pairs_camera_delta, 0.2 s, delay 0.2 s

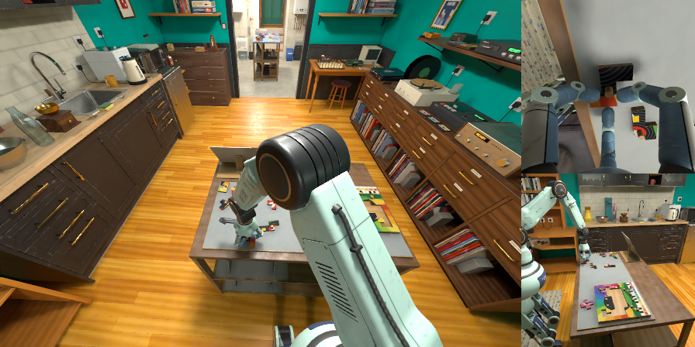R -57 270 741, 0 70 71, 60 -57 56, 25, tips 0 -21 132, 18 10 132, -17 10 132. Base. Camera 1563, 0 -70 -72

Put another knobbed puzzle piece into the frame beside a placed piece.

position x=+0 y=+9 z=+11 rotation rx=+0.5 ry=-0.1 rz=+0.0 grip=-8 thumb thumb_x=+0 thumb_y=+5 thumb_z=+0 index index_x=-3 index_y=-2 index_z=+0 middle middle_x=+4 middle_y=-2 middle_z=+0 | base forward=+0 left=+0 turn_left=+0.0
